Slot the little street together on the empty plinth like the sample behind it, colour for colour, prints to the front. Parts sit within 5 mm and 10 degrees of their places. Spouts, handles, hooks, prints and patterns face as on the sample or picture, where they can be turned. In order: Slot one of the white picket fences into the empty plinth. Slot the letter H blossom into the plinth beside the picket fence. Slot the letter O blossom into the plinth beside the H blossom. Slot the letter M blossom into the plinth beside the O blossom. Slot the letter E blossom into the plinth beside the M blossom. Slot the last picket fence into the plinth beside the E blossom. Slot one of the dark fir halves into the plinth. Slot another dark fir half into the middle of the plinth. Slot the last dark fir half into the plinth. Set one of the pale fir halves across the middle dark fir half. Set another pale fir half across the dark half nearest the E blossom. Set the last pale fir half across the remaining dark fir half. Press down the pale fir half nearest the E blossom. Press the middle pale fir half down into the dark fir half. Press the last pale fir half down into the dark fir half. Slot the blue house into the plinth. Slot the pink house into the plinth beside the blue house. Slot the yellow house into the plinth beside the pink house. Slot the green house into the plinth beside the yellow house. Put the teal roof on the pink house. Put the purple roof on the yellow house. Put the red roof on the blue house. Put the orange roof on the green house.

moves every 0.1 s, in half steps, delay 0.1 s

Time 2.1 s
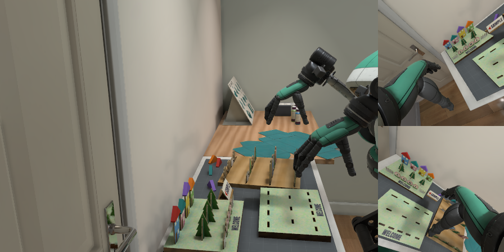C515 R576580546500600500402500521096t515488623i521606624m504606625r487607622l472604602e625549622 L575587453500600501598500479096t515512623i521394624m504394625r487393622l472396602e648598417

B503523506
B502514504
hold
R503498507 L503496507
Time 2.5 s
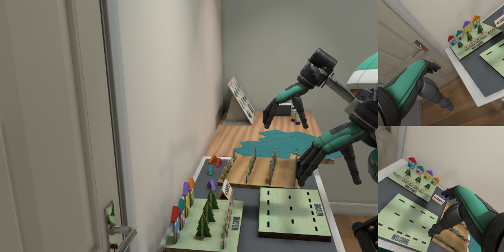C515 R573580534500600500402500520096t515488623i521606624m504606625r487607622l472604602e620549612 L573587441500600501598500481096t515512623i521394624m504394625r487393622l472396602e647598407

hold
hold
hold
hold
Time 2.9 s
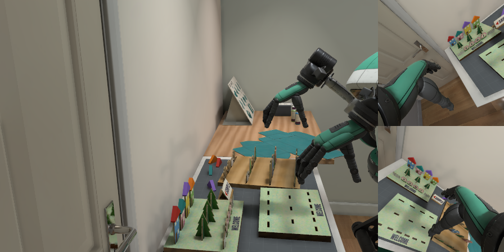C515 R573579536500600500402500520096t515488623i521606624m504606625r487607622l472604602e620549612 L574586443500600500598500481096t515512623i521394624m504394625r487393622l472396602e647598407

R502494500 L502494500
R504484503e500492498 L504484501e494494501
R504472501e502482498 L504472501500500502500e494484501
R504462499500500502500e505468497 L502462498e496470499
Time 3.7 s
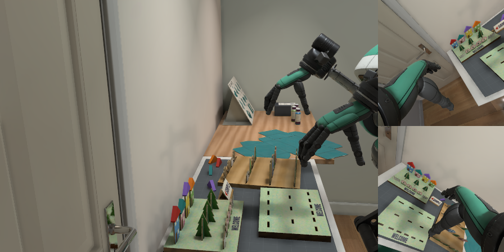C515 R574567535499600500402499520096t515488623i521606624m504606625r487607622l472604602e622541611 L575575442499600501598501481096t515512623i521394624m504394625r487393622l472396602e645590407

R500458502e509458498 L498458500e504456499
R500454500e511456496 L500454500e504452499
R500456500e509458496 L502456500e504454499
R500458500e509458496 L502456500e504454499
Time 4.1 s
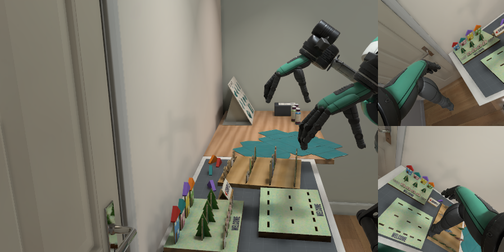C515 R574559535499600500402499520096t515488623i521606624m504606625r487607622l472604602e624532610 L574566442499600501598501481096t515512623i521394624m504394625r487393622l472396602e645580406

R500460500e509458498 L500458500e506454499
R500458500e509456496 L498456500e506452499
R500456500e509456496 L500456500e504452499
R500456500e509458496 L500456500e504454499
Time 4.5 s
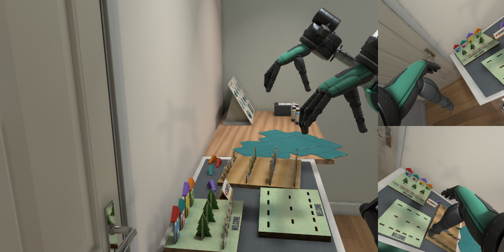C515 R574549535499600500402499520096t515488623i521606624m504606625r487607622l472604602e626523609 L574557442500600501598501481096t515512623i521394624m504394625r487393622l472396602e646571406

R500460500e507462497 L500462500e504458499
R498460502e505462497 L498460500e502458498
R498458502e507458497 L498458502e502454500
R500458500e507458497 L500458502e504454499
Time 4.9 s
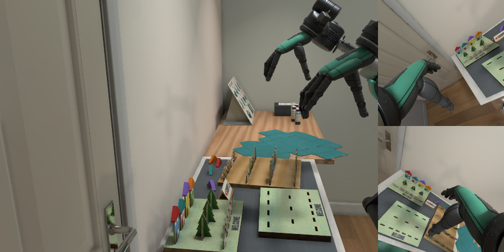C515 R573542535499600500402499520096t515488623i521606624m504606625r487607622l472604602e627515609 L574549442499600501598501481096t515512623i521394624m504394625r487393622l472396602e647562406

R500462500e505460497 L502460500e504458499
R500460500e505460497 L500458500500498500500e502456500
R498460500e504460499 L498458500e500458500
R498458502e502460498 L498458500e500458500
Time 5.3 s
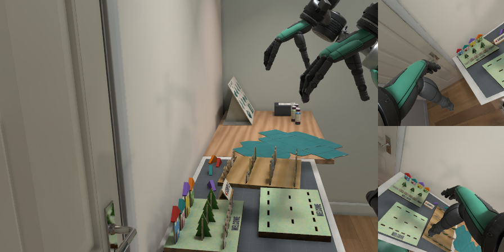C515 R573532535499600500402499520096t515488623i521606624m504606625r487607622l472604602e629507608 L574540442500600501598501481096t515512623i521394624m504394625r487393622l472396602e648552406

R498462502e502460498 L500462500e500460500
R500468502e500464500 L500468500e500466500
R500480500500500498500e498474502 L500480500e498480502
R500490500 Le495492503
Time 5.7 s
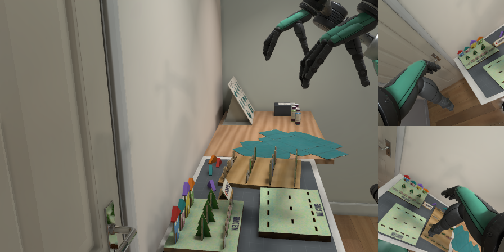C515 R573525535499600500402499520096t515488623i521606624m504606625r487607622l472604602e629499608 L574532442500600501598501481096t515512623i521394624m504394625r487393622l472396602e648544406

hold
hold
L500496500500500500500
hold
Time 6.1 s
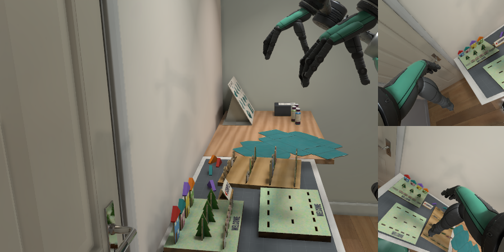C515 R573525535500600500402500520096t515488623i521606624m504606625r487607622l472604602e629498608 L574532442500600501598500481096t515512623i521394624m504394625r487393622l472396602e647544406

hold
hold
Ri501500500m501500500r500484501l500495502
Ri502500500r500456492l502471507
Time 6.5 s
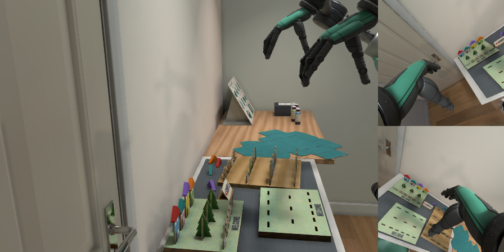C515 R573525535500600500402500520096t515488623i521606624m504606625r487606622l472604602e629498608 L574532442500600501598500481096t515512623i521394624m504394625r487393622l472396602e647544406

Rm502500500r502438465l506442491
Ri502500500r503451448l507441464
Rr503477457l505466455
Rr501496479l501492467
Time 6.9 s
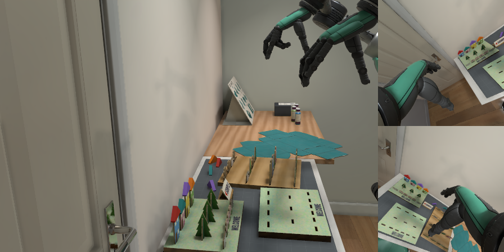C515 R573525535500600500402500520096t515488623i523605624m506606625r490540581l479540584e629498608 L574532442500600501598500481096t515512623i521394624m504394625r487393622l472396602e647544406

Rl500501486 L500498500
Rt500501500i500496501m500498500r500501495l500500494
R499504504t500507501i500490501m500493500 L500498500
R498510510t500511501i500486501m500488500
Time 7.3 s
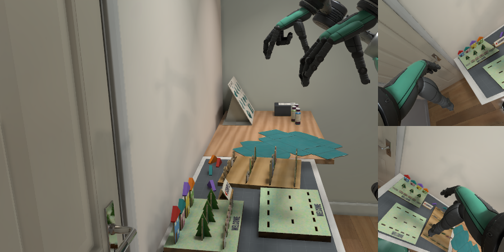C515 R573525535500600500402500520096t515489623i524603625m506605625r490540568l478539560e629498608 L574532442500600501598500481096t515512623i521394624m504394625r487393622l472396602e647544406

R498510510t500515501i500488500m500488500
Rt500513500i500489500m500488500
Rt500512500i500489500m500488500
Rt500513500i500489500m500488500
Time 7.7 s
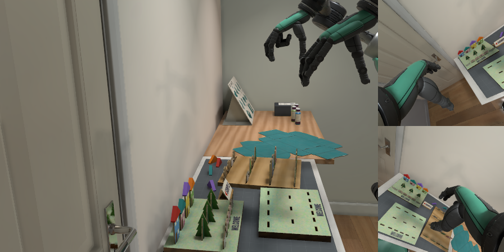C515 R572527537500600500402500520069t515505624i524587626m506590625r490540566l478539559e629498609 L574532442500600501598500481096t515512623i521394624m504394625r487393622l472396602e647544406

Rt500514500i500489500m500488500
Rt500511500i500488500m500488500
Rt500510500i500487500m500488500
R500498502t500509500i500488500m500488500
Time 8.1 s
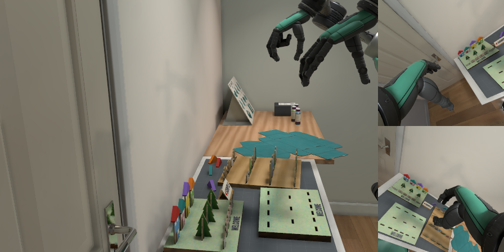C515 R572527537500600500402500520039t515519624i524572626m506575625r490540566l478539559e629498609 L574532442500600501598500481096t515512623i521394624m504394625r487393622l472396602e647544406

Rt500509500i500494500m500489500
Rt500508500i500496500m500495500
Rt500504500m500496500
Rt500500499i500498500m500499500
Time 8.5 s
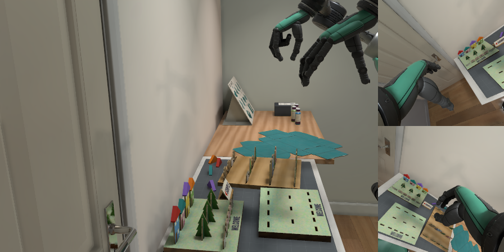C515 R572526537500600500402500520019t515529625i524563626m506564625r490540566l478539559e629498609 L574532442500600501598500481096t515512623i521394624m504394625r487393622l472396602e647543406

Rt500500499
R501502496496500499500t500502499i500498499m500499499
R503508486488500498500t500507499i499497499m500497499r500500499l501500499
R503514474477502493500t501511498i499495498m500495498r500500497l501501497e494512507
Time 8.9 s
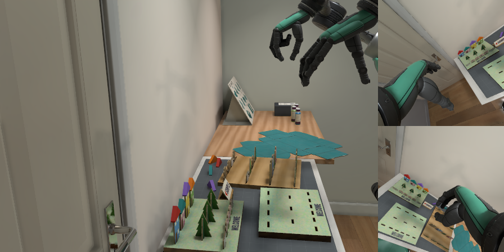C515 R572527536500600498402501520016t515531624i524561625m506562625r490540566l478539559e629499609 L574532442500600501598500481096t515512623i521394624m504394625r487393622l472396602e647543406

R503520464466502489500e494516509
R506522452457504483500t500496502i501503501m500502501r500500501l500500501e492522511
R512524443446508477500t499493502l500500502e489532514
R514516433434512472500e488538518
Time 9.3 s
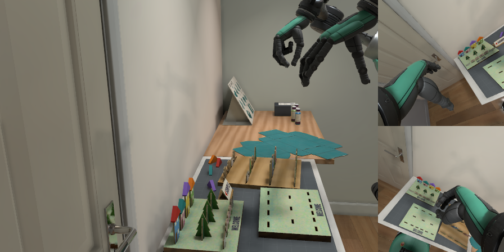C515 R574531527509596473403515520008t516536623i523559625m506560624r490540564l479539558e627502611 L574532442500600501598500481096t515512623i521394624m504394625r487393622l472396602e647544406

R517508428426518464500l500500501e489544522
R517496426417522456500e489548522
R515480428411528447500e491554525
R507464436405534436500e492564527
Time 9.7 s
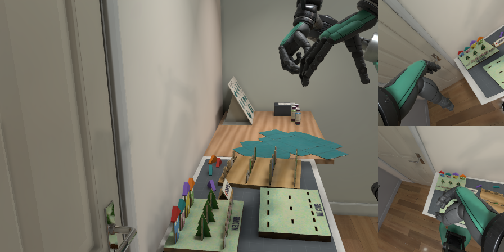C515 R578531510525564427414550515015t515532624i524562626m506562625r490540566l479539559e625510615 L574532442500600501598500481096t515512623i521394624m504394625r487393622l472396602e647543406

R496446452399538424500e494570527
R477434473397542414500e498572528
R455428499395544403500e504572529
R431432529392546392500e507580528
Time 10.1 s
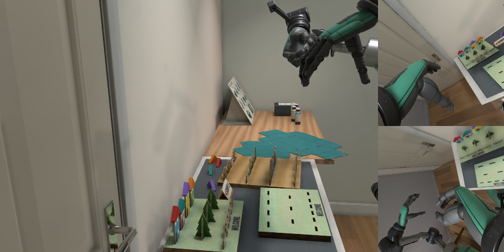C515 R576516501515489402455588484015t515532624i524562626m506562625r490540566l479539559e624523620 L574532442500600501598500481096t515512623i521394624m504394625r487393622l472396602e647544406

R410446559389546383500e512580529
R390478590390546377500
R378502616389544377500
R374544637387544377500
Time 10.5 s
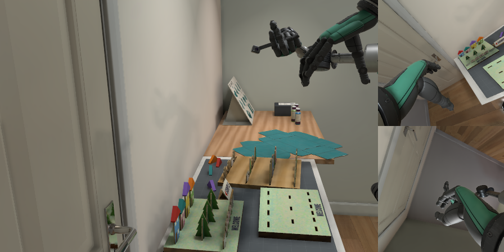C515 R557506512461439431505573432015t515532624i524562626m506562625r490540566l479539559e626538626 L574532442500600501598501481096t515512623i521394624m504394625r487393622l472396602e647544406

R381588653385546376500
R396626660384548380500e538574522
R420660659386552387500e541570519
R448684653389556393500e543564517
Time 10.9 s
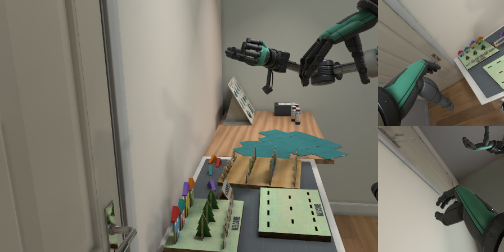C515 R529526548402482501503482402015t515532624i524562626m506562625r490540566l479539559e632553630 L574532442500600501598500481096t515512623i521394624m504394625r487393622l472396602e647544406

R479702641396558399500e544560515
R506698628404562409500e540550512
R525674615417564420500e534538511
R537640599431564431500e524528505
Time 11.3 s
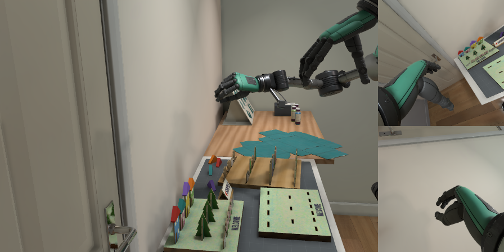C515 R526568576422557524441442444015t515532624i524562626m506562625r490540566l479539559e641565634 L574532442500600501598500481096t515512623i521394624m504394625r487393622l472396602e647543406

R544612585443560437500e516520503
R549594567451556443500e512514500
R555582552458550446500e510510500
R557568538467544452500
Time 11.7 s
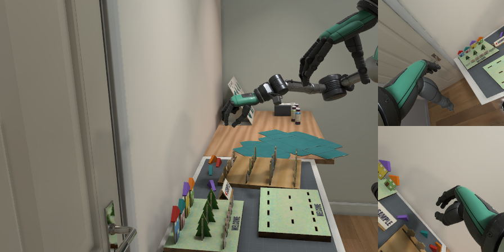C515 R536592592463592517407464496015t515532624i524562626m506562625r490540566l479539559e645569635 L574532442500600501598500481096t515512623i521394624m504394625r487393622l472396602e647544406

R555556530474536460500
R549544520478530467500
R540532514483524472500
R529522508488516479500
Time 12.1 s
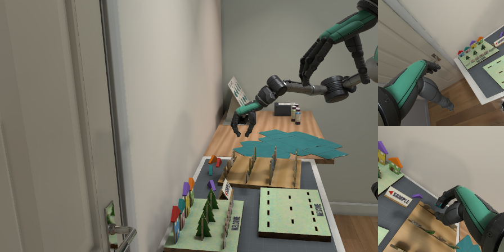C515 R548603597492600504403491523015t515532624i524562626m506562625r490540566l479539559e647571635 L574532442500600501598500481096t515512623i521394624m504394625r487393622l472396602e647543406

R517512506492510488500
R507506504
hold
R500500500500500498500
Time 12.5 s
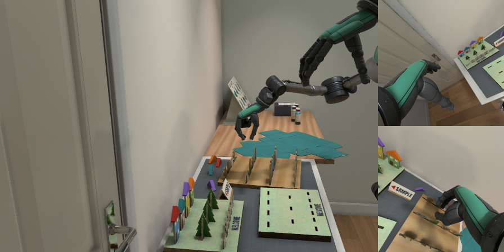C515 R551606598500600500404500529015t515532624i524562626m506562625r490540566l479539559e648572635 L574532442500600501598500481096t515512623i521394624m504394625r487393622l472396602e647543406

R500498500
hold
R500506500
R500520500
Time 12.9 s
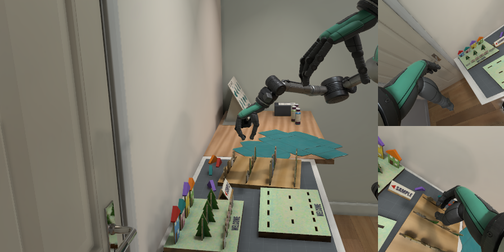C515 R551606598501600500404501529015t515532624i524562626m506562625r490540566l479539559e647572635 L574532442500600501598500481096t515512623i521394624m504394625r487393622l472396602e647543406

R502540500
R502556498
R500574498
R500586500
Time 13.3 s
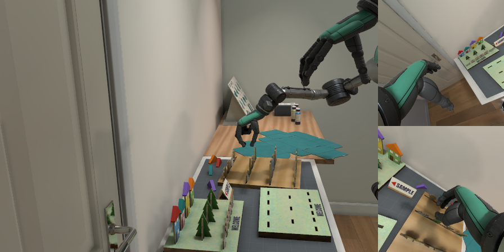C515 R551615598501600500404501529015t515532624i524562626m506562625r490540566l479539559e649574634 L574532442500600501598500481096t515512623i521394624m504394625r487393622l472396602e647543406

R502586500e510520492
R502576500
R500556500
R500540500
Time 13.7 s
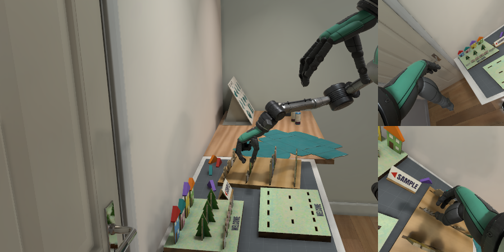C515 R551631598501600500404501529015t515532624i524562626m506562625r490540566l479539559e650578632 L574532442500600501598500481096t515512623i521394624m504394625r487393622l472396602e647544406

R500522500
hold
hold
hold
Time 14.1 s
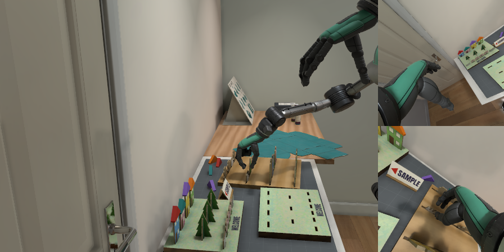C515 R551636598501600500404501529015t515532624i524562626m506562625r490540566l479539559e651580630 L574532442500600501598500481096t515512623i521394624m504394625r487393622l472396602e647543406

R500502502500500502500
R496508501
R495514503
R496520501500502502500
R498530502
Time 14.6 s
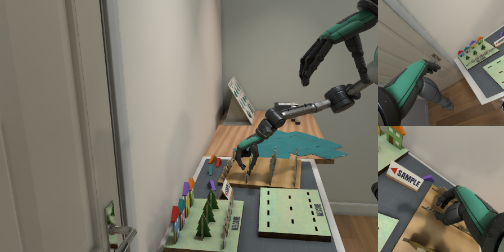C515 R551637598500600500404500529015t515532624i524562626m506562625r490540566l479539559e651581630 L574532442500600501598500481096t515512623i521394624m504394625r487393622l472396602e647543406

R498536500t500502500i500496500m500497500
R500532500t500505500i500494500m500495500
R500522500i500494500
Rt500504500i500494500m500495500
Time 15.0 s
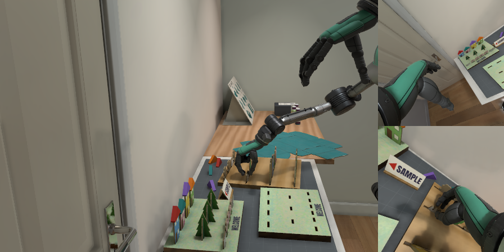C515 R550643598499600499405499530011t515534624i524559626m506560625r490540566l479539559e651583628 L574532442500600501598500481096t515512623i521394624m504394625r487393622l472396602e647543406

R500504500t500504500i500494500m500495500
Rt500504500i499495499m500495500
Rt500500499i499498499m500499500
Rt501505498i499497498m500499498
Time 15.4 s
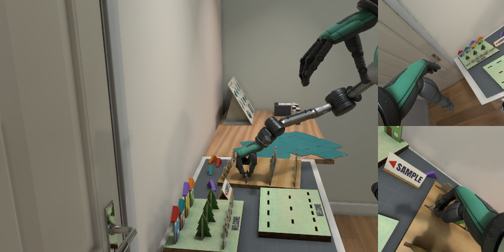C515 R550645598499600499405499530002t515537624i525554626m506555626r490540566l479539559e651583627 L574532442500600501598500481096t515512623i521394624m504394625r487393622l472396602e647543406

Rt501510496i499495498m500497497r500500497l500500497
Rt502513496i499494498m500495497l501500497
Rt501512496i498494498
R500496500r500500497l501501498
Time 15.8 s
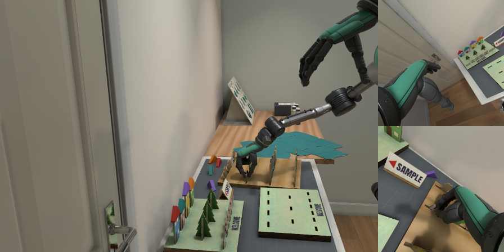C515 R550645598499600499405499530000t515538624i524553625m506554624r490540564l479539557e651583627 L574532442500600501598500481096t515512623i521394624m504394625r487393622l472396602e647543406

R500486500l500500498
R500474498r500500497l500500498
R506468483r500500497l500500498
R514470462502498500500
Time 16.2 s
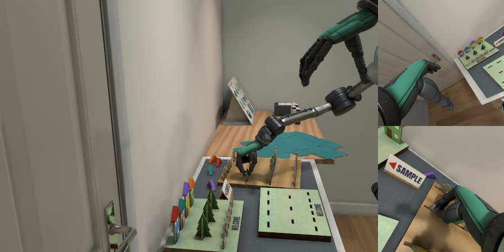C515 R550643598499600499405499530000t515539624i524553626m506554625r491540561l479540555e651583628 L574532442500600501598500481096t515512623i521394624m504394625r487393622l472396602e647543406

R524474435r500501497l500501498
R532480415500496500500e495508487
R537484399500496500500
R538486395r499501499l500501499
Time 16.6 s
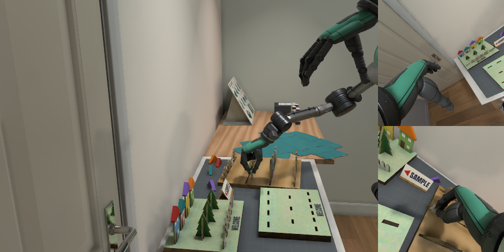C515 R555637587498600500404498529000t515539624i523553626m506554625r491541558l479540552e651584627 L574532442500600501598500481096t515512623i521394624m504394625r487393622l472396602e647543406

R539488392500498500500
R539490392500496502500
R539492390r500501499l500501499
R541492390502496500500e482516447
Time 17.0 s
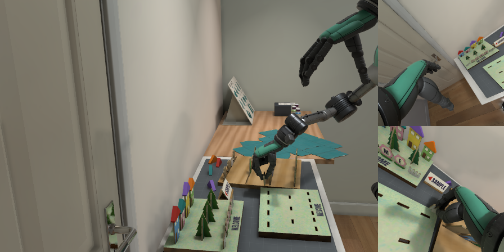C515 R561635568498600500404498527000t515539624i523553626m506554625r490542557l478541552e649588619 L574532442500600501598500481096t515512623i521394624m504394625r487393622l472396602e647543406

R541494390502496500500e481514443
R539494392500496502500e482514439
R541498390500496500500
R541500392500496500500
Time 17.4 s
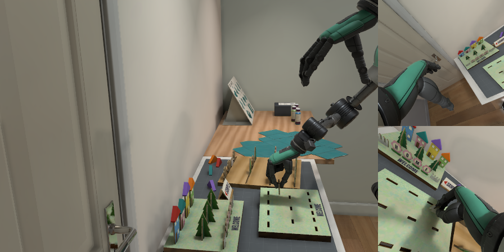C515 R571634543496600501403496524000t515539624i523553626m506554625r490542556l478542551e646591607 L574532442500600501598500481096t515512623i521394624m504394625r487393622l472396602e647543406

R539500392500496500500
R539500392500496502500
R538504394e489500422
R537506399500498502500e475484432
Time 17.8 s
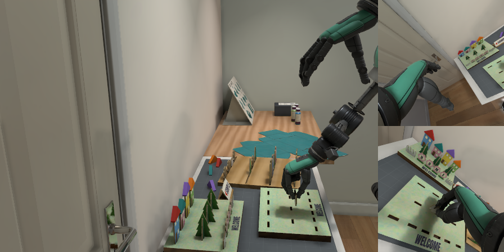C515 R579634521496600501402496522000t515539624i523553626m506554625r490542556l478542551e644594592 L574532442500600501598500481096t515512623i521394624m504394625r487393622l472396602e647543406

R532508415502498502500e467470444
R524510431e467468454
R518514453500498500500e478476469
R512514472e488486481
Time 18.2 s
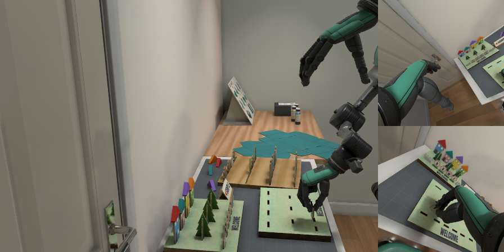C515 R586636503495600502402494521000t515539624i523553626m506554625r490542556l478542551e638589579 L574532442500600501598501481096t515512623i521394624m504394625r487393622l472396602e647543406

R505508487
hold
hold
hold
